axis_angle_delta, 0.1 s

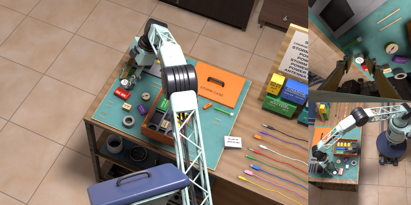R 893 467 857, -24 35 -90, -82 -57 0, 55. Base. Camera -346 174 2612, 54 6 -84, 18 -98 4

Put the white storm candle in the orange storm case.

position: 0.0 0.0 -0.2; rotation: -0.25 -0.82 -0.51 0.2
base: 0.0 0.0 0.0
